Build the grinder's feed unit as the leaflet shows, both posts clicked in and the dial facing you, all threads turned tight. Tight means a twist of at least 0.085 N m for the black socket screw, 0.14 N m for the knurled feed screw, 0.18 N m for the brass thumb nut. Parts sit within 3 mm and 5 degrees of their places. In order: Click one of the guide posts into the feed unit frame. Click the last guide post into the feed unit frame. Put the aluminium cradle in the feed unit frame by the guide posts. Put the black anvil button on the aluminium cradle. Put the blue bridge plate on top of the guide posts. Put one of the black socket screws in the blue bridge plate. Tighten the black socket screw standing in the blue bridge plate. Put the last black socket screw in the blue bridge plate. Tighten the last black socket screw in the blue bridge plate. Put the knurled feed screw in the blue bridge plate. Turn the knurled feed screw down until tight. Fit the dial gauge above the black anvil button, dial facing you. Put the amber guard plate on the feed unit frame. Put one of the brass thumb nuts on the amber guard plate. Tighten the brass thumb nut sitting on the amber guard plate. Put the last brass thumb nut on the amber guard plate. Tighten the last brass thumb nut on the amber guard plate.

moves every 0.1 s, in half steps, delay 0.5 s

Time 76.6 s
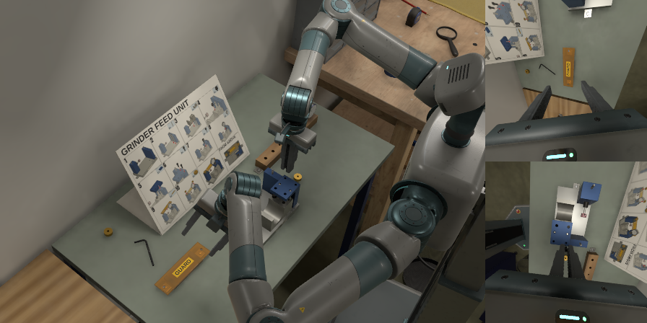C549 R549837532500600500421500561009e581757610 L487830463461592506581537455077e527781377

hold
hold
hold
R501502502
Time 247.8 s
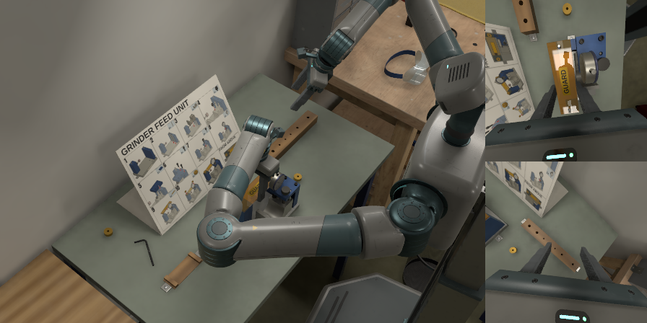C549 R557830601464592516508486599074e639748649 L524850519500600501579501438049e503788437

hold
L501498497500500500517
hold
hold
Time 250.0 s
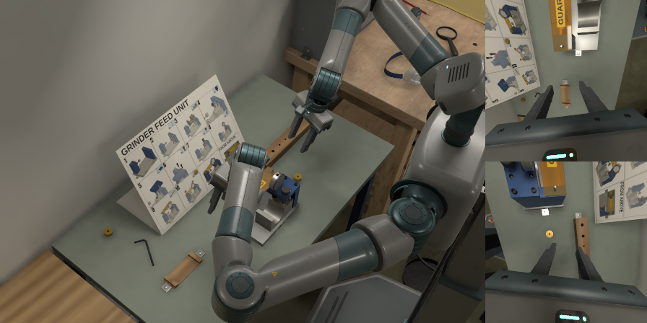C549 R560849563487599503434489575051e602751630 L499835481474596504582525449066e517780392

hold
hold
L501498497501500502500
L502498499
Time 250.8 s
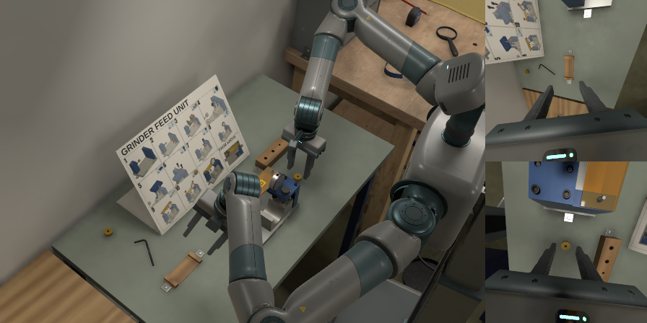C549 R562866554500600500422500562051e592763625 L487830462462592505581537455066e528781376

L504496505
R503500501500498500500
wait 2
R504498499500500500500
R504498499
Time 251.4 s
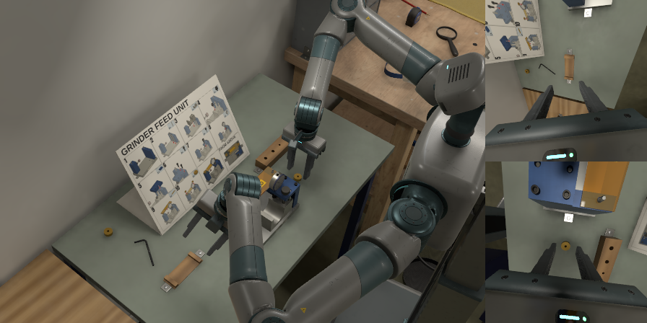C549 R561866554500600500422500562051e592763625 L487830462461592506581537455066e528781376

hold
R503498501500500500496
R503508501e497502497
R504524501500500500492e492514494
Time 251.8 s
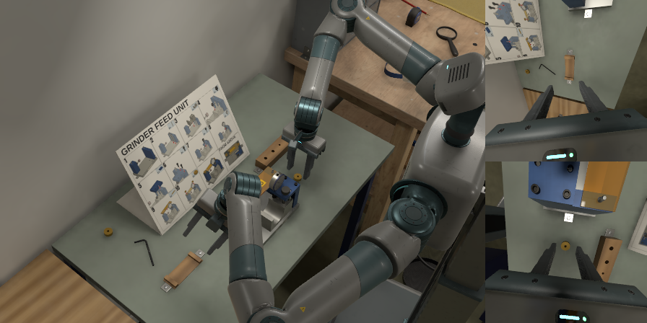C549 R561866554500600500421500561051e592763625 L487830463461592506581537455066e528781376

R504534499e490522495
R504538499500500500497e487528494
R504530501
R504522501
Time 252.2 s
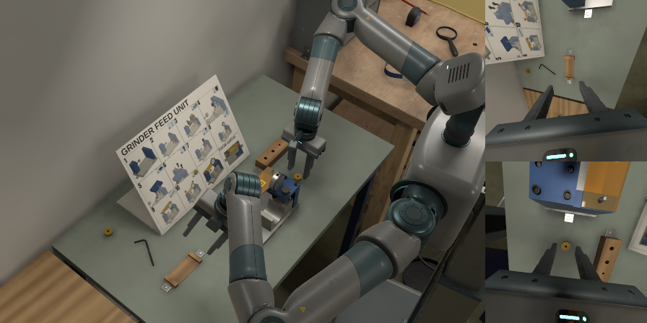C549 R562866554500600500421500562047e591763625 L487830463461592506581537455066e528781376

R503512501
R503506501
hold
R503500501501500502464
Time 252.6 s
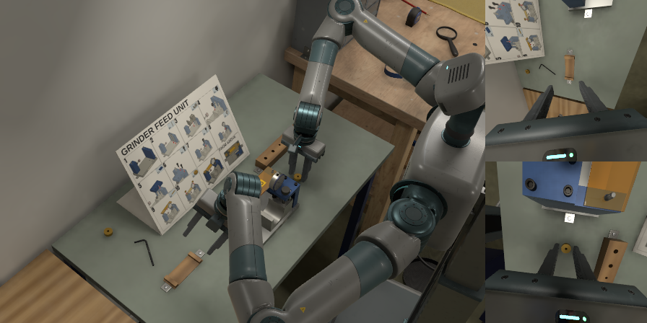C549 R562871554501600500421501562036e590766624 L487830463461592506581537455066e528781376

hold
hold
R504498499500500500500
hold
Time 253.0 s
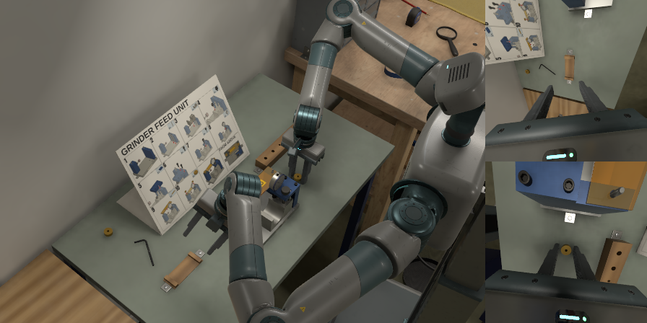C549 R562873554500600500421500562036e590767624 L487830463461592506581537455066e528781376

hold
hold
R503478501
R500456500
R492422496
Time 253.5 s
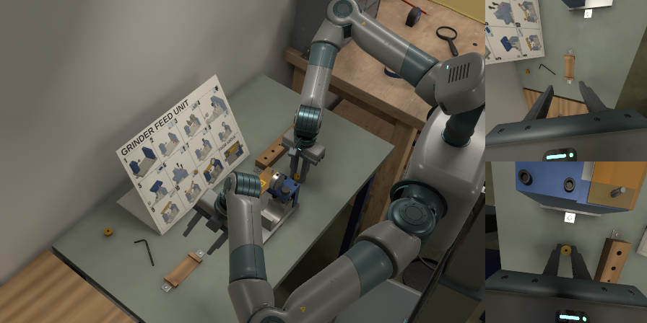C549 R562873554500600500421500562024e589767624 L487830463461592506581537455066e528781376

R486398490
R471384478e506422481
R458380468e498422469
R441384456
R428392448 L503498501
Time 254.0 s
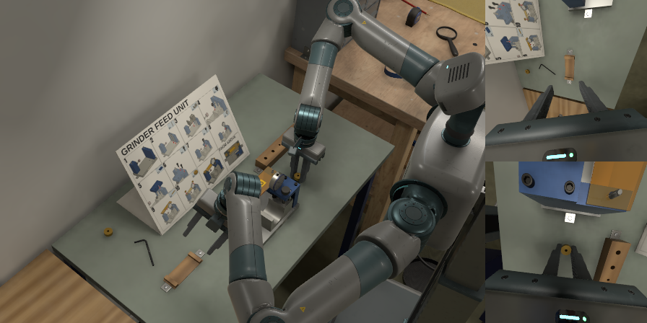C549 R562870554500600500421500562024e590764624 L487830463461592506581537455066e528781376

R422402444
R422416444
R436448454
R452484465
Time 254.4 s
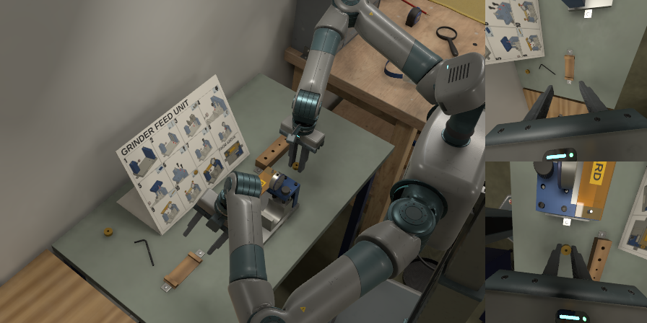C549 R557853550500600500421500562024e591752620 L487830463461592506581537455066e528781376

R471512478
R486524490
R497524497
R502520499
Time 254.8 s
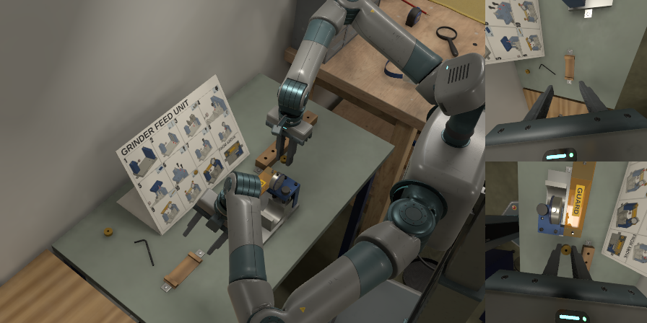C549 R544838542500600500421500562024e585746611 L487830463461592506581537455066e527781376

hold
R503506501
R503502501
hold
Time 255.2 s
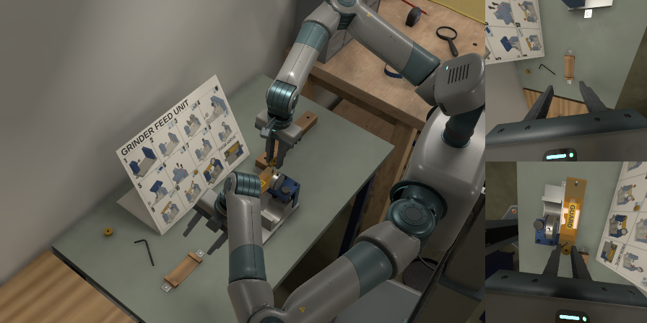C549 R539838538500600500421500562024e583748608 L487830463461592506581537455066e527781377

hold
hold
hold
R504502501
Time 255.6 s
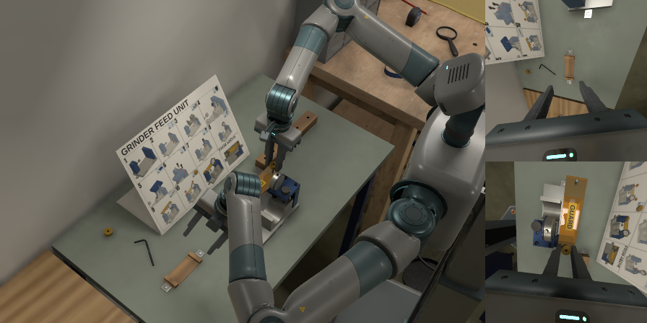C549 R539841538500600500421500562024e582749608 L487830463461592506581537455066e527781376

R505508503
R505512503
R503512503
R503512501e495508497
R503512501e497502497
R503512501e495508497
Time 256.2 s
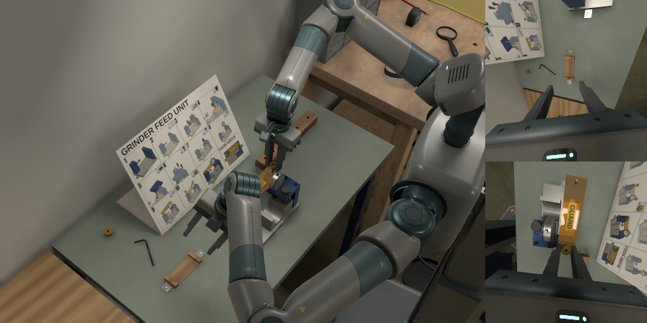C549 R539841538500600500421500562024e582750608 L487830463461592506581537455066e527781376

R503512501e496510499
R504512499e496510499
R504512501
hold
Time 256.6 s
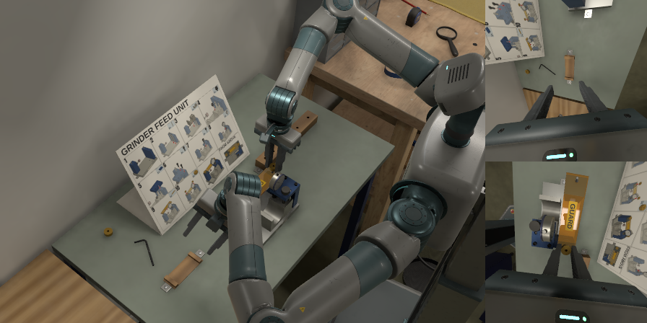C549 R539844538500600500421500562024e581751608 L487830463461592506581537455066e527781376

R503498501
hold
hold
hold
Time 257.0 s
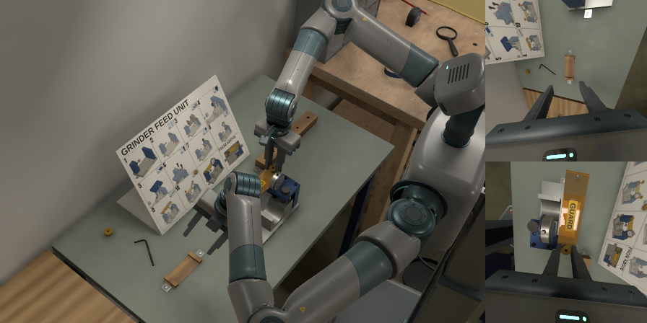C549 R539846538500600500421500562024e581751608 L487830463461592506581537455066e527781376

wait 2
R504498501500542500500
R504498501500584500500
R504498501500620500500
R504498501500634500500e501470485
R504498501500640500500
R504498501500642500500
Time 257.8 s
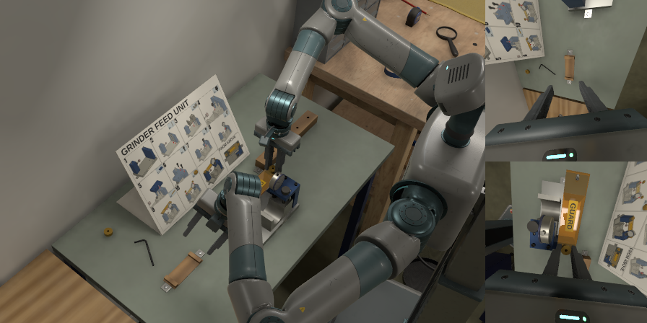C549 R539846538500600500421500562024e581751608 L487830463461592506581537455066e527781376

R503498501500642500500
R503498501500642500500e504460475
R503498501500640500500
R503498501500640500500
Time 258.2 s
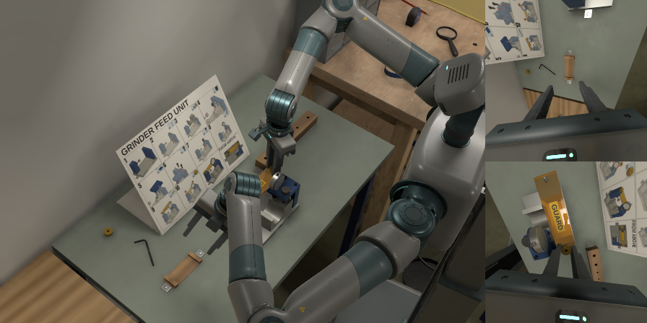C549 R539846538500600500462500592024e581749606 L487830463461592506581537455066e527781376

R503498501500640500500
R503498501500628500500
R503498501500556500500
R503498501500474500510
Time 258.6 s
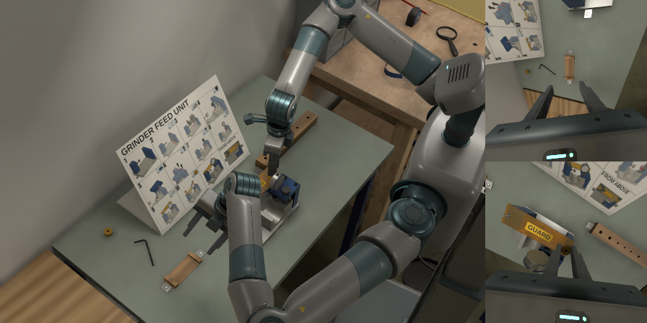C549 R539846538500600500545500589024e582741602 L487830463461592506581537455066e527781376

R503498503500406500500
R503498503500372500500
R503498503501360502500e494542525
R503498501501356502500
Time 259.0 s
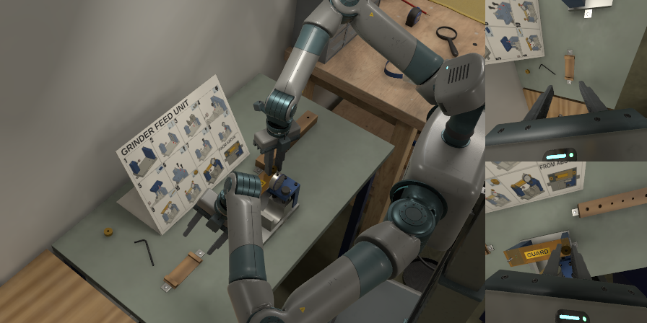C549 R539846538500600499593500537024e583735598 L487830463461592506581537455066e527781377

R504498499500356500500
R504500499500356500500
R502500499500358500500e494540519
R503500501498358501500
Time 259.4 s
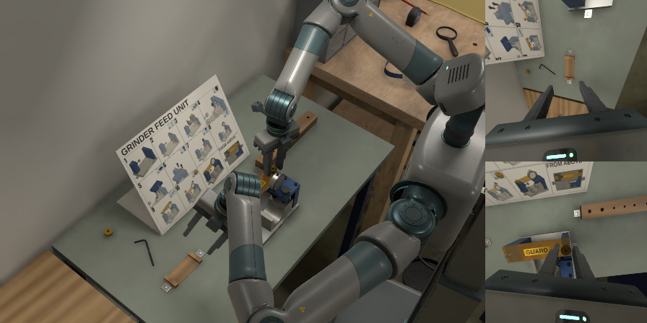C549 R539846538500600500568500573034e582741602 L487830463461592506581537455066e527781377

R503498501500356500500
R503498501500356500500
R504498501500356500500e496534512
R503498501500356500500
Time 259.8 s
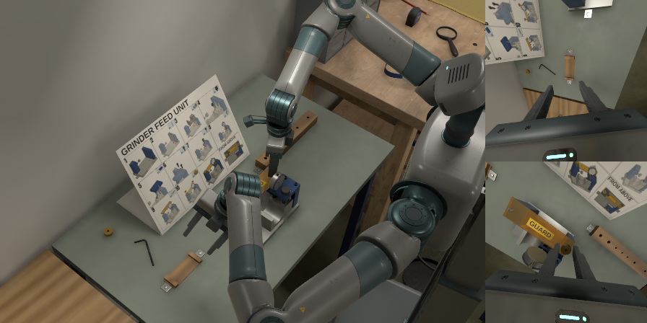C549 R539846538500600500498500600034e581747605 L487830463461592506581537455066e527781376

R503498501498356501500
R503498501500356500500e497528509
R503498501500356500500
R503498501500356500500
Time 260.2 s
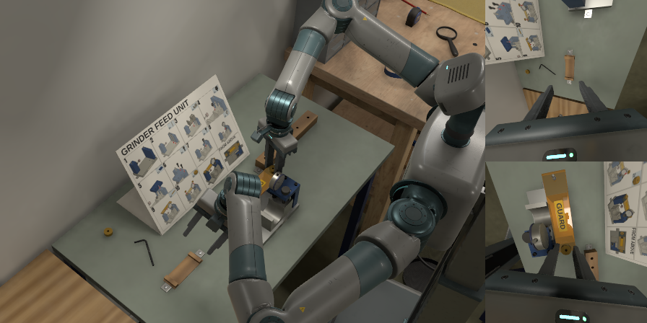C549 R539846538500600500436500577034e581751607 L487830463461592506581537455066e527781376

R504500499500358500500
R504498499500358500500e496528506
R504500501500356500500
R503498501501356502500e497522503
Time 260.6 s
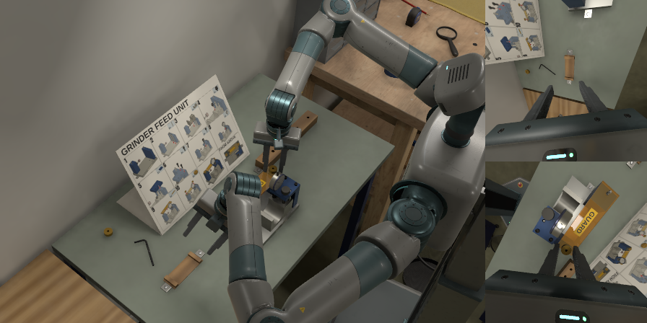C549 R539846538500600500400500500034e581757610 L487830463461592506581537455066e527781376

R503498501500356500500
R503498501500356500500
R503498501500356500500e496522501
R503498501500364500500
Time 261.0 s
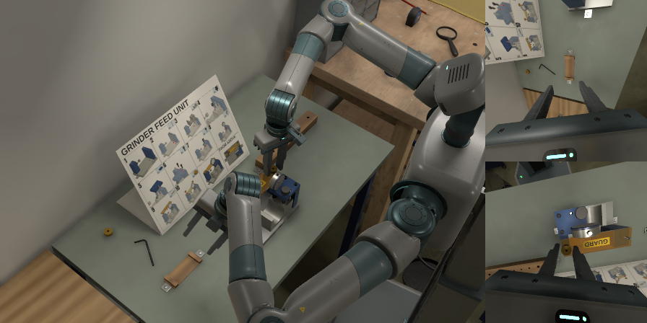C549 R539846538500600500422500438034e580760611 L487830463461592506581537455066e527781376

R503500501500400500500
R503498501500442500500
R503498501
hold
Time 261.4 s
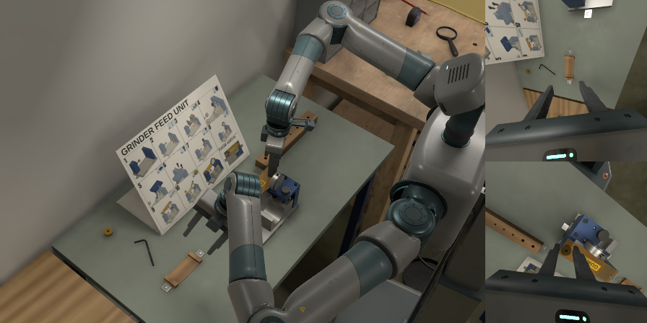C549 R539846538500600500498500400034e580764612 L487830463461592506581537455066e527781376

hold
hold
R504498499500542500466
R504498499500586500500e501484497
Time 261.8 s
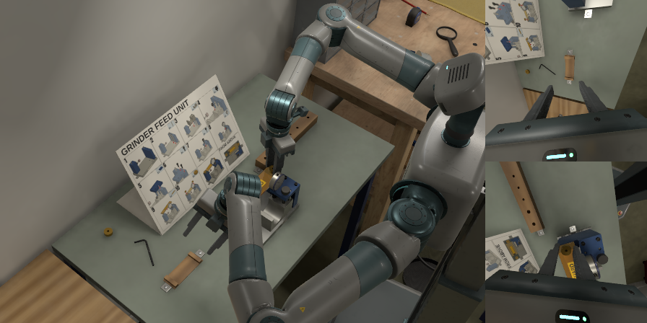C549 R539846538500600500548500412034e580766612 L487830463461592506581537455066e527781376

R503498501500622500500
R503498501500638500500
R503498501500642500500
R503498501500644500500
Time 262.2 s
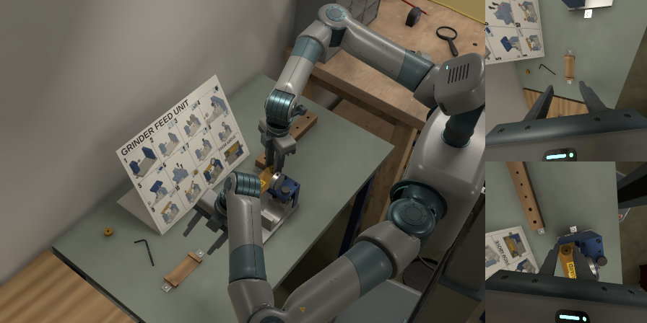C549 R539846538500600500549500413034e580766612 L487830463461592506581537455066e527781376

R503498501500644500500e499480492
R503498501500644500500
R503498501500644500500
R503498503500644500500e501474491
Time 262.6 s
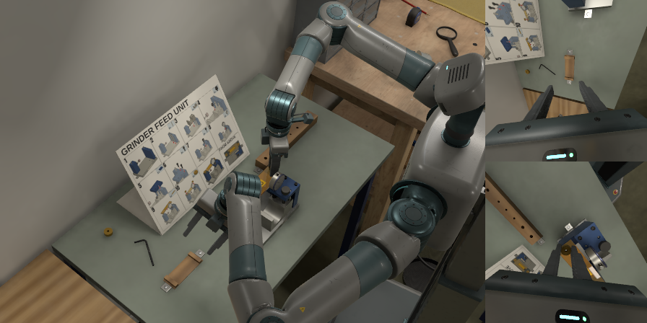C549 R539846538500600500499500400024e580764612 L487830463461592506581537455066e527781376

R503498503500644500500
R503498503500644500500
R503498503500644500500
R503498503500644500500e499474485
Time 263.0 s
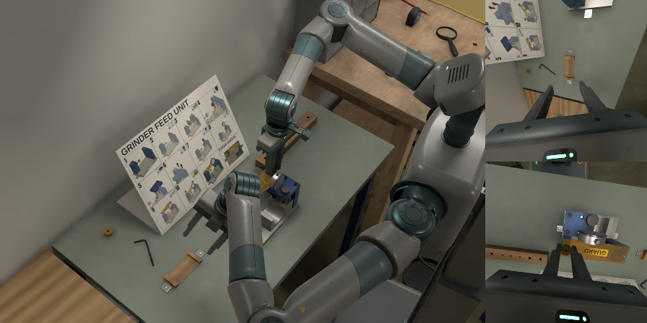C549 R539846538500600500423500436024e580760611 L487830463461592506581537455066e527781376

R505498503500644500500
R505498503502644499500
R505498503502644499500e501468483
R505498503502644499500
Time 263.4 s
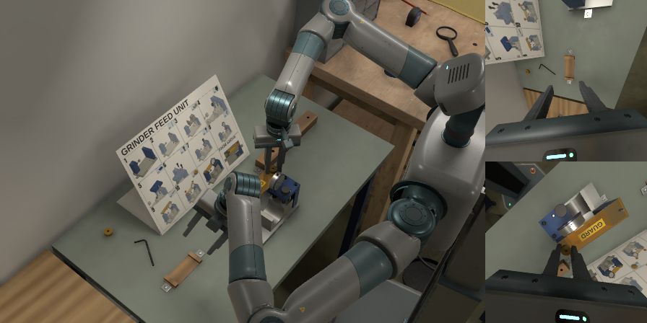C549 R539846538500600499400500508024e581756609 L487830463461592506581537455066e527781376

R505498503500644500500
R505498503500644500500e501464478
R505498503500644500500
R505498503499642498500
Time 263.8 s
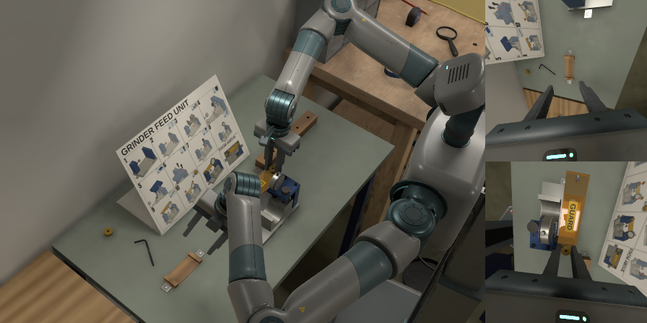C549 R539846538500600499434501576024e581751608 L487830463461592506581537455066e527781376

R504498501499644498500
R504498501499644498500e502460470
R504498501500644500500
R504498501500630500500
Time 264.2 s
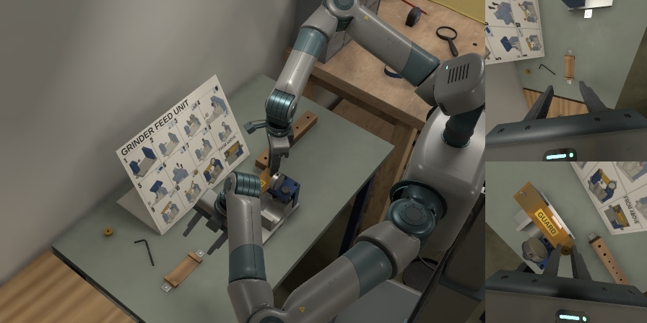C549 R539846538499600500506500600024e582745605 L487830463461592506581537455066e527781376

R504498501500558500500
R504498501500474500510
R504498501500404500500
R504498501500370500500
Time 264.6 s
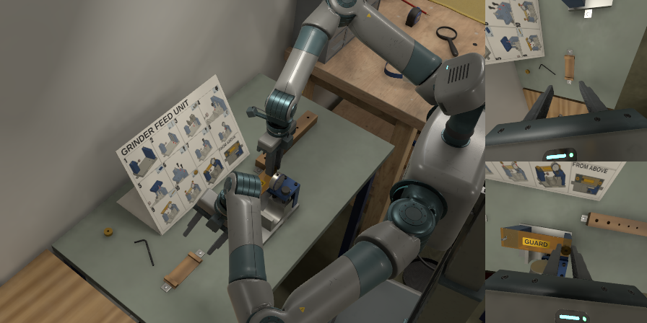C549 R539846538500600500567500574024e582741602 L487830463461592506581537455066e527781376

R503500501500360500500
R503498501500358500500e493544523
R503498501500358500500
R502498499500356500500
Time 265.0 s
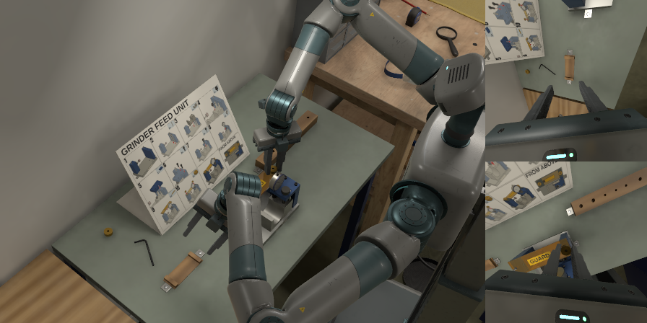C549 R539846538500600500592500538034e583736599 L487830463461592506581537455066e527781377

R503500501500356500500
R503498501500356500500e495538516
R503498501498356501500
R503498501498356501500
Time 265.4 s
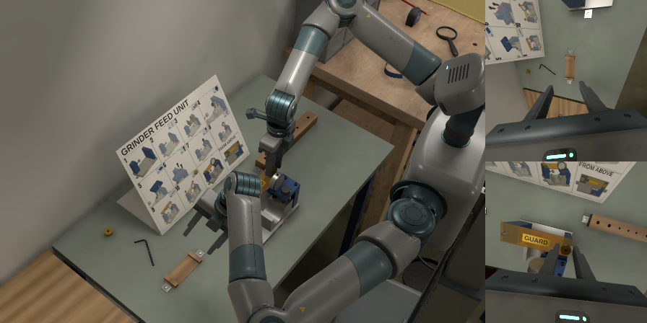C549 R539846538500600500536500593034e582744604 L487830463461592506581537455066e527781376

R504498499498356501500e496532512
R503500501501356502500
R503498501501356502500
R503500501501358502500
